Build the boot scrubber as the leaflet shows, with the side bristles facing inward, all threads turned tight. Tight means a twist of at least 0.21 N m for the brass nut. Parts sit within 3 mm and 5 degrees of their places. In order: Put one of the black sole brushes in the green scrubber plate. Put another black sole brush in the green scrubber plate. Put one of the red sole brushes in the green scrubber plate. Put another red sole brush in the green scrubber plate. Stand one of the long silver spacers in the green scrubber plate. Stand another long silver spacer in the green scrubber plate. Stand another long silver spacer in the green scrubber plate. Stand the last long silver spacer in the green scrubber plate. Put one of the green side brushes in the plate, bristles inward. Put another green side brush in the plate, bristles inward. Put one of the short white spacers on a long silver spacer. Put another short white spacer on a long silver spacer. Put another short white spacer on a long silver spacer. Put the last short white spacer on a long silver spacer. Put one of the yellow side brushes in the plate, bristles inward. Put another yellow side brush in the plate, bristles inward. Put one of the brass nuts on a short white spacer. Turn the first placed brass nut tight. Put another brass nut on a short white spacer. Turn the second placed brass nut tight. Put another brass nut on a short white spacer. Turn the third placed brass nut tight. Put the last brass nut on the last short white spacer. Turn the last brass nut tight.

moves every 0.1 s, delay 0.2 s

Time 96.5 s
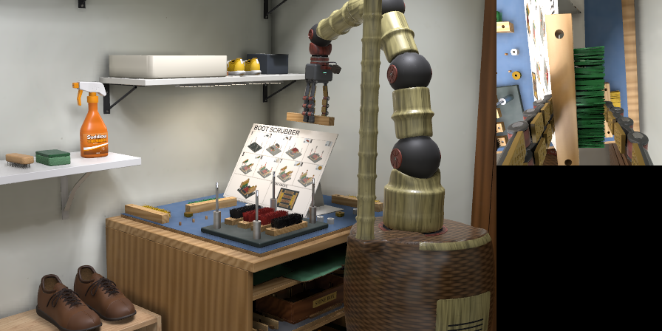C509 R557549826496600499576504565062e597463728

R472513443
R473516444499498500500
R473517444
R473518445499498500500
R473518445
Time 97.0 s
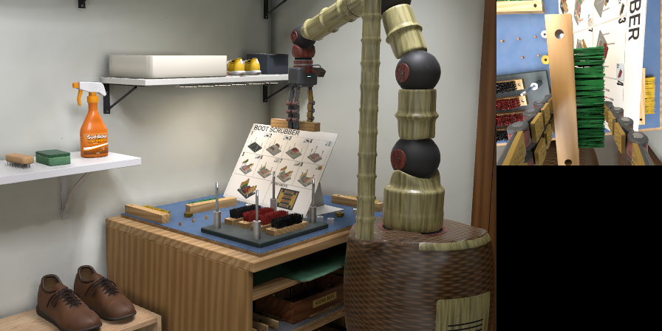C509 R542555798499600499574502567062e598459711

R472519445500498500500
R472518445
R472519445500498501500
R472520445
R472520446499499501500
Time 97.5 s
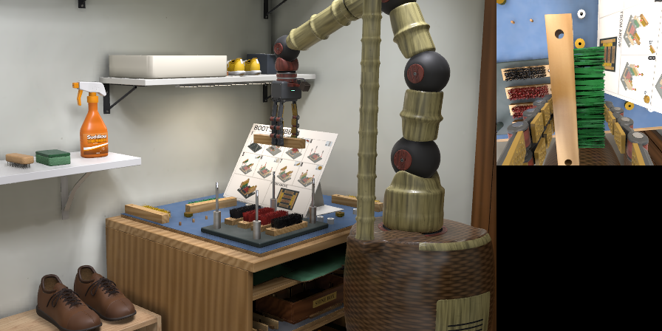C509 R526566768500600500573500569062e599459702

R471519446499499500500
R472519446500498500500
R472517448
R475516451500499501500
R479512458499499501500
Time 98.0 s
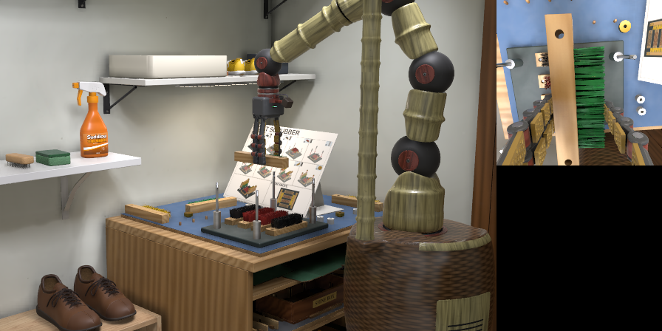C509 R513575744501600501571499570062e595460699

R483508465
R488502475499499501500
R493499482
R497498491
R500498496
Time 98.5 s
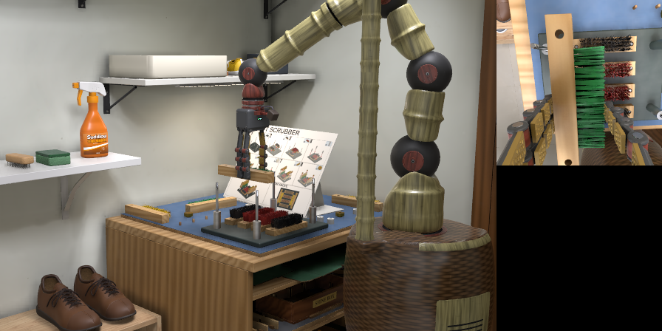C509 R503580726501600501570499571062e591461697

hold
hold
R496499494
R491500487
R488502485
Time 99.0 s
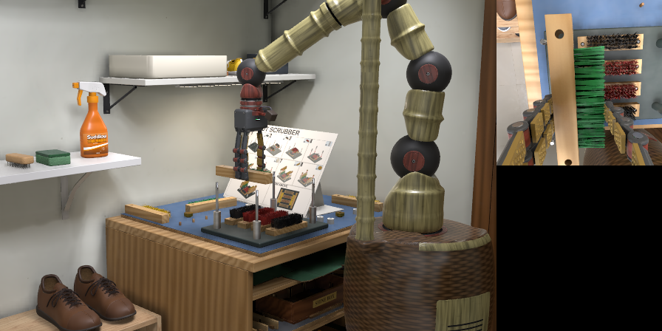C509 R502580724500600500570500571062e590461697

R490504487
R495506492
R500507496
R502507499
R502507500
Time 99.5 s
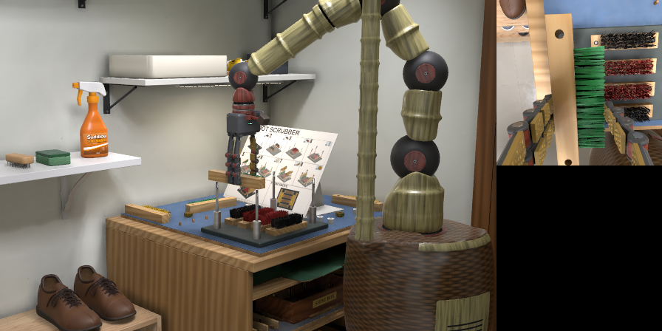C509 R497583719501600501570499571062e586462697

R502506500
R501506499
R501506499
R502506499
R502503500
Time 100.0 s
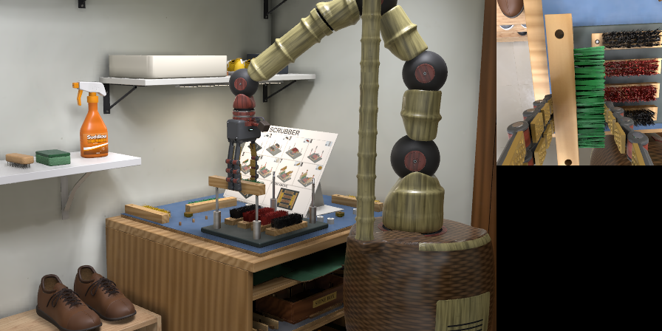C509 R498588719501600500570499571062e584463697

hold
R502502500501500500500
hold
hold
R503500499
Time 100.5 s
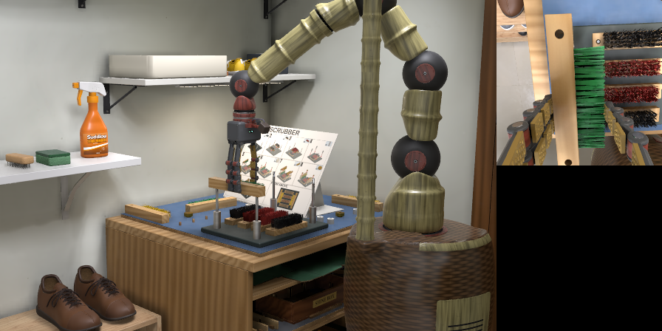C509 R498588719500600500570500571062e583463697

R503498499
hold
R502496500
R501497501
hold
R500498500
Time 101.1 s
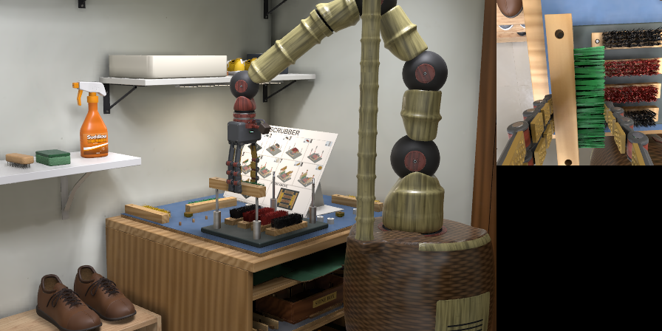C509 R498588719500600501570499571062e584463697

R500498498
hold
R501498498
R502498498
R503498498
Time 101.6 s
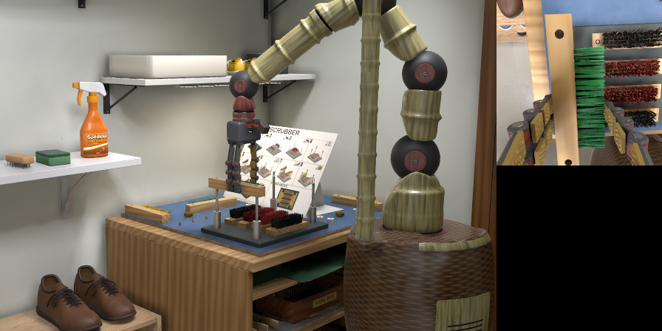C509 R498588719500600501570499571062e584463697

hold
R502499500
R501500500
hold
R501499500
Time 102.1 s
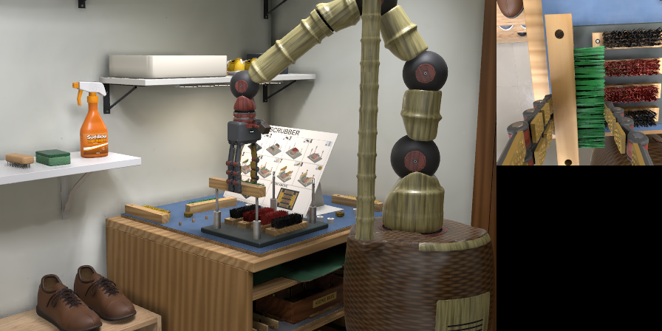C509 R498588719500600501570499571062e584463697

hold
hold
hold
R501506500
R501515500
R502524499
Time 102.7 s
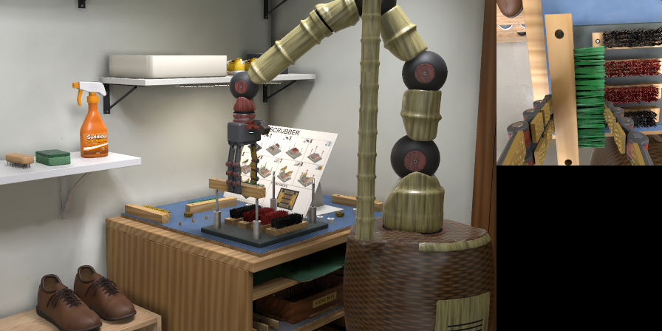C509 R498589719500600501570499571062e583463697

R502526499
R502525499
R501522499
R502517499
R502512499
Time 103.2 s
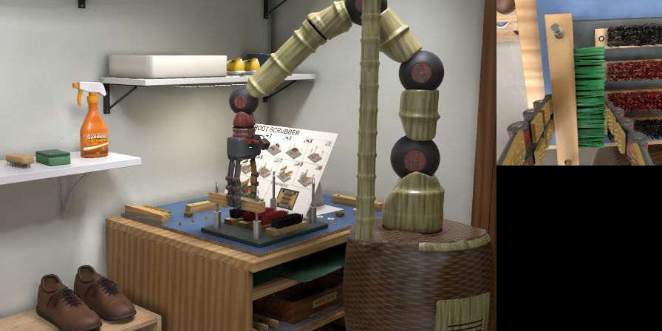C509 R498601719501600501570499571062e576467699

R502505500
R502501500
hold
hold
R501498500
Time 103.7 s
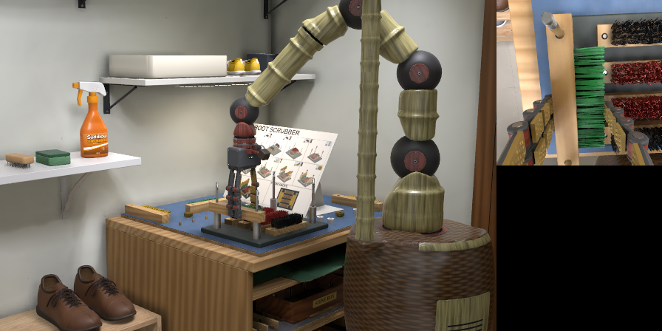C509 R498606719500600501570499571062e574468699

hold
hold
hold
R501498499500500500511
hold
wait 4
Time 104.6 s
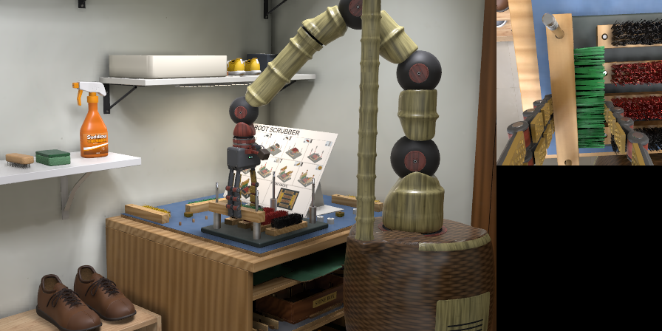C509 R498606719500600501570499571066e574468699

hold
hold
R502487499
R502475502500501500500
R503470516499508502500
R505476533498517504500
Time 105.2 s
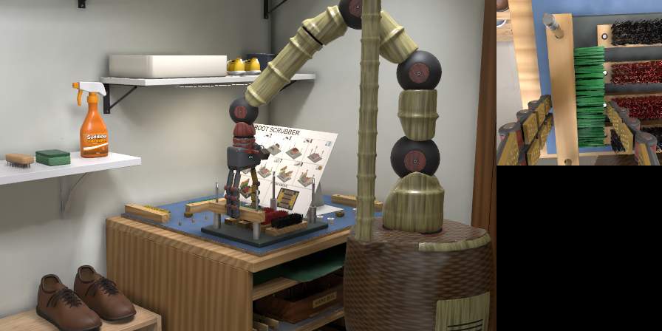C509 R498602719500600501570499571074e577466699

R502486547498523504500
R498494552499525503508
R492502553500525502500
R487505551501525502500
R483508549501525502500
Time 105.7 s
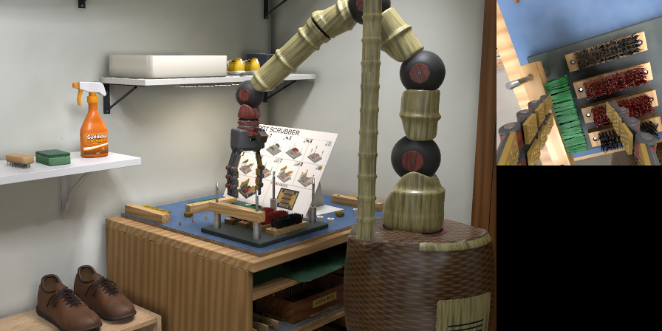C509 R498595739495600499589505545074e578466706

R480509548501525501500
R478511548501525501500
R477511548501525501500
R477512547501525501500
R477511547501525501500
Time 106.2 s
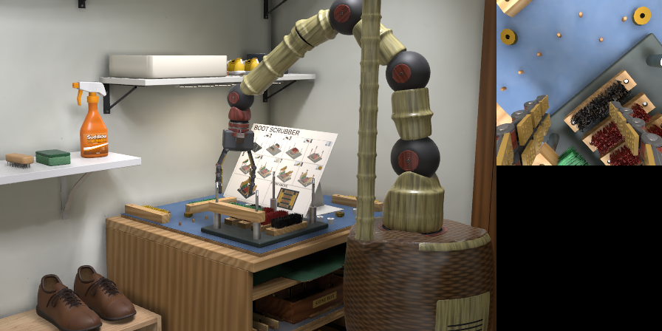C509 R488600764494600501600506503082e566474719

R476511547501525501500
R476512547501525501500
R476514546500524501500
R477517545500524500500
R478518542500523499500
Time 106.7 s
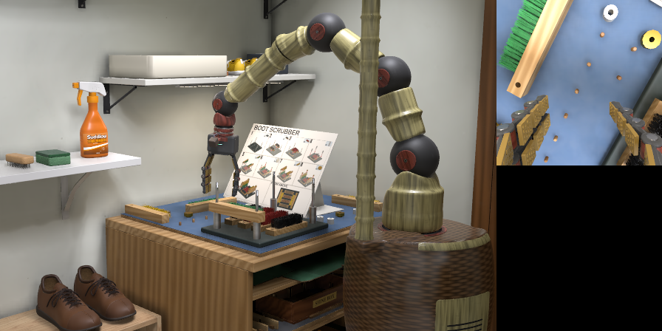C509 R475608791495600503590506457082e553487734

R480517539500521499500
R484509533499519499500
R488502526499516498500
R492497518499512498500
R496497511499508499500
